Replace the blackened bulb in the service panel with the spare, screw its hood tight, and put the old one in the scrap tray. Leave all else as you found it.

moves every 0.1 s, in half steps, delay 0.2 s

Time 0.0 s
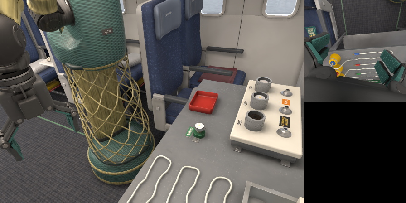C534 R433580337500600501578499563112e419446428

hold
R514500506500506500500
R538502514500514500496
R569504523500524500500
R593504530500534500500
R602504535500540500500
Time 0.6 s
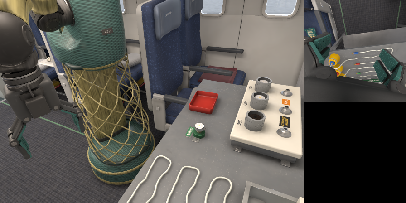C534 R440581340500600501584499554108e425447431

R604506536500540500495
R602506535500540500500e588528549
R604506533500540500500e587530550
R605508535500540500500e573528544
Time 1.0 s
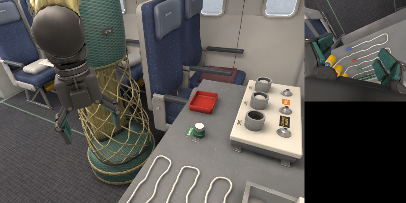C534 R462582347500600501596500527103e443452441

R604506536499540499496e542516529
R601506536499538499500e517508512
R600506535500540497497e507506502
R603506532501540499500e507508496
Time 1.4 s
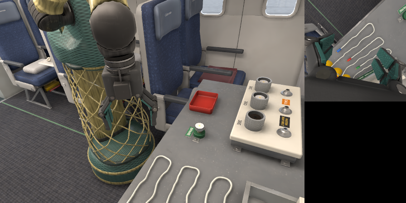C534 R484584355499600500600501497099e454456448

R604506533500540500500e509512495
R604506533499540499500e509514495
R602506535500540497496e510518490
R602504535500540497500e512520489
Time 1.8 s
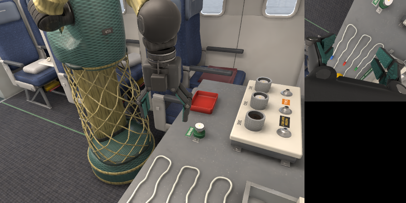C534 R506585362499600500595501468096e457459447

R602506535501540499500e523528495
R602506535501540499497e526532495
R604508536499540499495e523534489
R602506535499540499500e519538485
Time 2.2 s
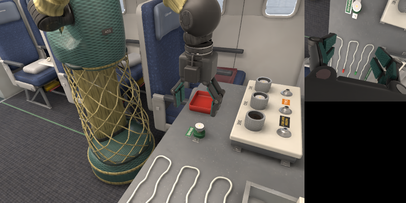C534 R528586369499600501581501442089e462465446

R601506533500542497497e520544481
R593506530500544497500e519544482
R577506526500546497500e520540486
R572506526500544500500e524544493
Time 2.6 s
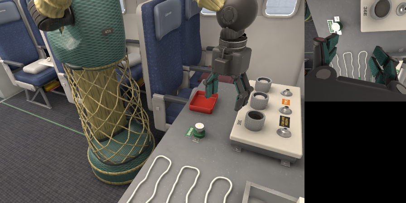C534 R550588377499600500559500419084e467474443

R579508527500536500497e530554494
R584516530500528497500e531560492
R580520526500522497500e531564492
R565518521499516499500e530560499
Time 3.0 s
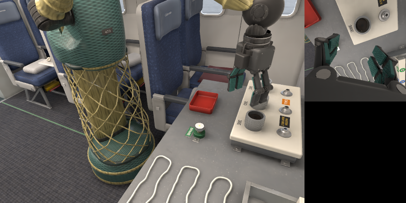C534 R567590382499600500535500406080e473486441

R549516517499512499500e528550506
R531510512501508499500
R513504505
hold
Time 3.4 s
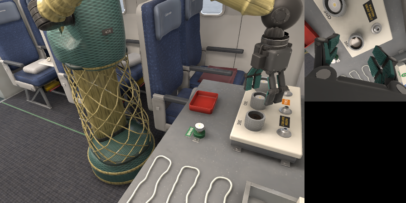C534 R578593386499600500525500403081e479497442

R499498501499500499500
hold
hold
R497510497
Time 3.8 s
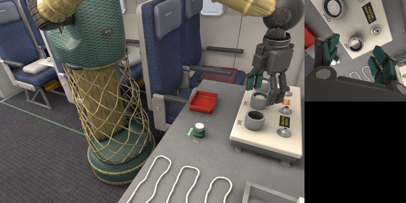C534 R578593386500600500525500403081e479497442

R493524496500502500500
R489540494500504500500
R486552491500504500500
R486562491500504500500
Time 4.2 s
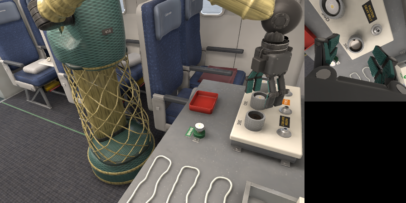C534 R577598386500600500524500403080e479498441

R489566491500504500500
R494562494500504500500
R497554500500504500500
R499544501
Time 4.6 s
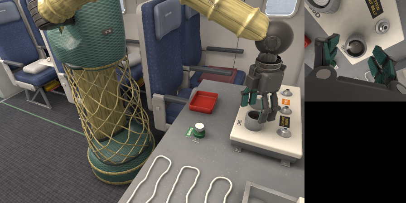C534 R574612384500600500521500402081e480505439

R500532500499502499500
R500520500
hold
hold
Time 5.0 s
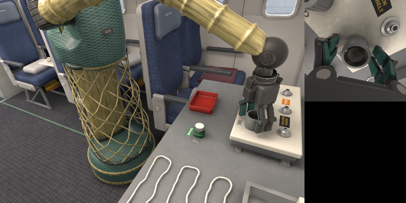C534 R574619384500600500519500402081e481509439

R500498500500500500462
hold
hold
hold
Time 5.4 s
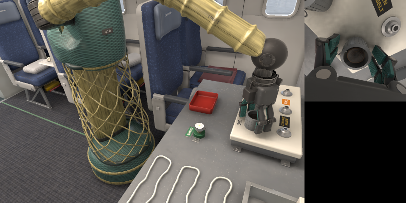C534 R574619384500600500519500402060e481509439

hold
hold
R500500503499454501500
R499500501499408501500
R499500501499388501500e481504468
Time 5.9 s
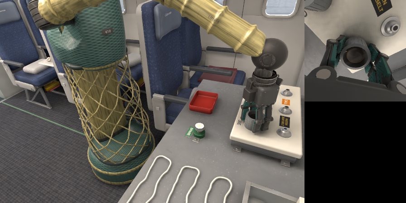C534 R574619384500600500522500402054e480509438

R499500501499386501500
R499500501500386500500
R499500501500386500500
R499500501499386501500
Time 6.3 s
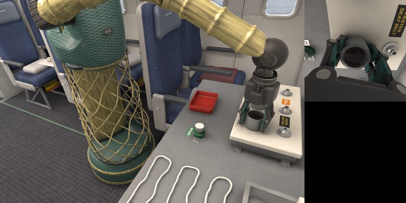C534 R574619384500600500586500449054e477510432

R499500501499388501500
R499500501499388501500e482512473
R499500501499388501500
R499500501499388501500
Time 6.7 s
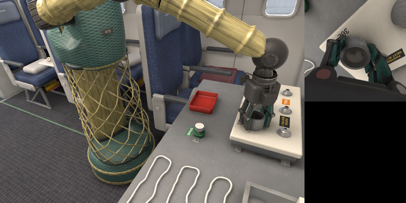C534 R574619384500600500596500530054e473512427

R499502501499388501500
R499502501499386501500
R499502501499388501500
R497502500499390501500e485518478
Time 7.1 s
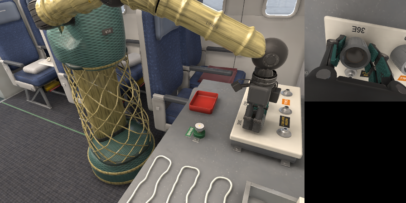C534 R575619384501600500542499591054e470514422

R497502500497392503500
R497502500497392503500
R499502501497392500500
R499502501497394500500e488514484
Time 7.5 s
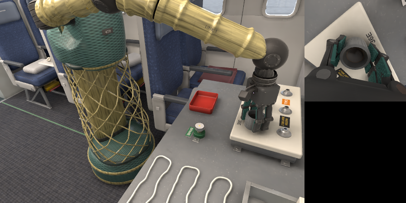C534 R575619384500600501463499593054e468518419

R497502500497394500500
R497502500497394500500
R497502500499392499500
R497502500499392499500e488516481
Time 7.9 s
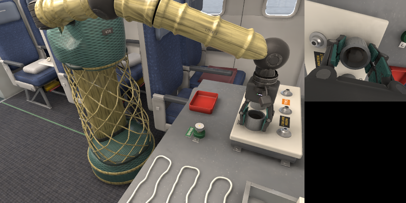C534 R575618384499600501408499539054e466521416

R497502500499394499500
R497502500499418499500
R497502500500458500500
hold
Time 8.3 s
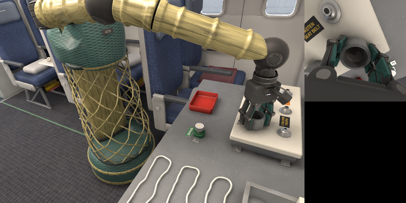C534 R575618384500600500407500463054e464524414

hold
hold
R500500500500500500500
hold
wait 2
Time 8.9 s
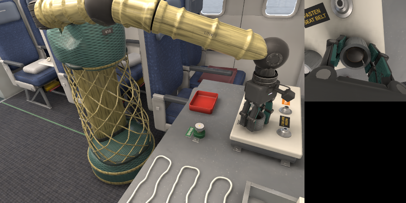C534 R575618384500600500412500453054e464524414

R497502500500504500513
R497502500500514500500
R497502500501550499500
R499500501501586499500
R500498500500604500500
R501498501500606500500e507488510
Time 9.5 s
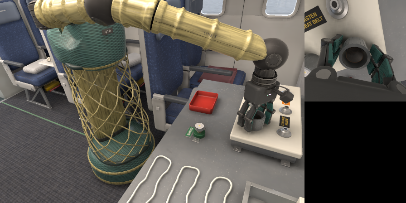C534 R574619384500600500403500477067e465522414

R501498501500606500500
R500500500500608500500
R500498500500608500500
R500498500500606500500
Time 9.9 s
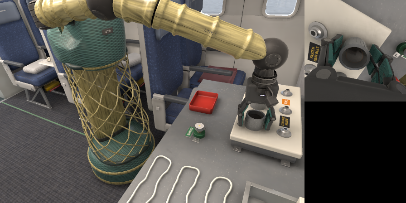C534 R574619384500600500415500553067e467519417

R499498501500606500500e508488512
R500500503500606500500
R500500500500608497500
R501498501500610497500
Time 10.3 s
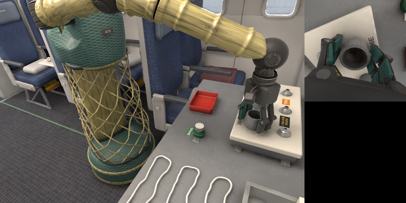C534 R574619384499600500478500598067e469516420

R500498500500612500500
R501500501500612500500e515492519
R500498500500612500500
R500498500501612499500
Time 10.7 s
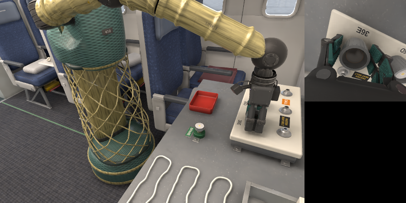C534 R574619384500600500557500582067e472513425

R500498500501612499500
R500500500500612500500
R501500501500612500500
R501498501500612500500e514494520
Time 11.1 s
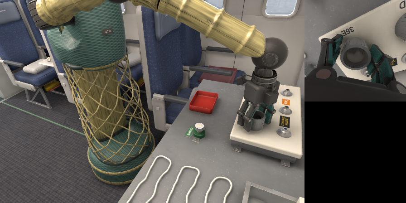C534 R574619384500600500599500513067e475511430

R500498503501612499500
R499500501501612499500
R500500500500612500500
R501500501500612500500
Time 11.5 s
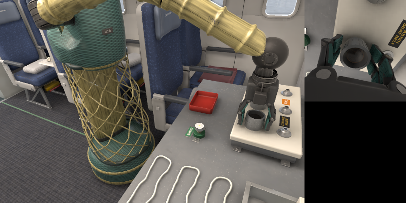C534 R574619384500600500576500436067e478509434

R500498500500584500475
R497500500500538500500
R500500500500482500500
R500500503500428500500
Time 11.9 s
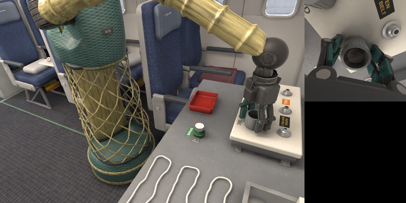C534 R574619384500600500518500402061e481509439

R499500501500396500500
R499500501499386501500e479504470
R499500501499386501500
R499500501500386500500
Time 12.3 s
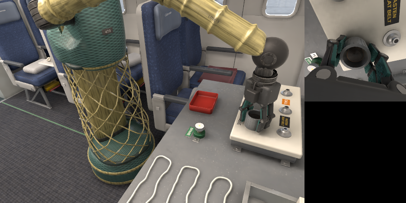C534 R574618384500600500566500425054e478509435

R499502501500386500500
R499502501500388500500
R499502501500388503500
R499502501500386503500e484516474
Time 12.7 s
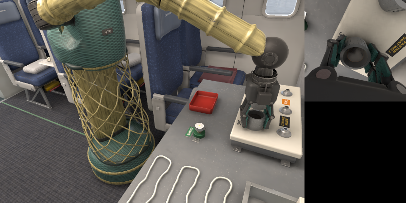C534 R574618384500600500600500499054e475510429

R499502501499386501500
R499502501499386501500
R499502501499388501500
R499502501497388503500e489518480
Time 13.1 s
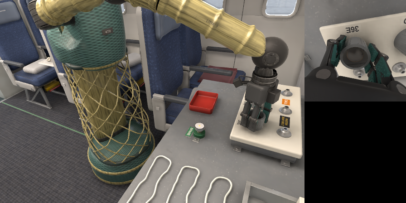C534 R574618384501600500568499573053e471513424

R499502501497388503500
R499502501499390501500
R499502501499392501500
R499502501499392501500e488516484
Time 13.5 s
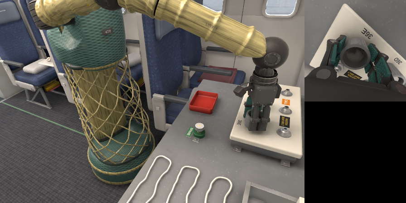C534 R575618384500600500492500600053e469516420

R497502500497392500500
R497502500499392499500
R497502500500392500500
R499502501500392500500e485518484
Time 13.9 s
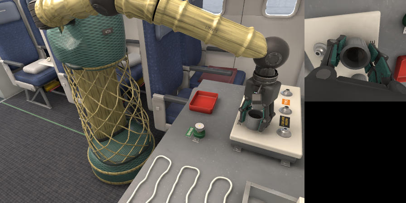C534 R575618384500600500423500564053e467519417

R499502501500392500500
R496502501500392500500
R496502501500400500500
R496502501500436500500
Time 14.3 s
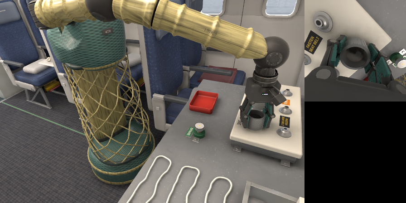C534 R575618384500600500400500490053e465522414

R496504501500476500500
hold
hold
R500500500500500500500
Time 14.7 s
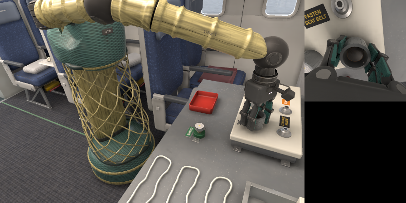C534 R575618384500600500411500454053e464523414

hold
hold
hold
R500500500
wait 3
R499502501500502500514
R497502500500512500500
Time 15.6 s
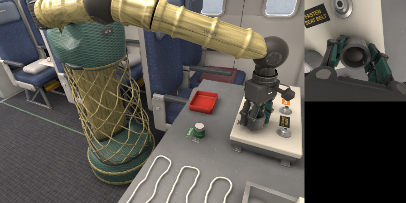C534 R575618384500600500411500454053e464523414

R497502500500548500500
R500500500500586500500
R501498501500604500500
R500498500500606500500e507488510
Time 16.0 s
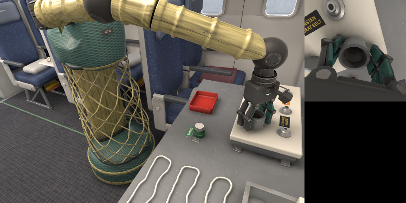C534 R574618384500600500401500486068e465521415

R500498500501606499500
R500500500501608499500
R501500501500608500500
R500498503500606500500
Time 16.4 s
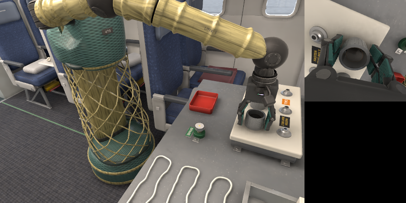C534 R574618384500600500421500561068e467518417

R500498503500608500500e510488513
R500498500500610500500
R499500499501612499500
R500498500501612499500
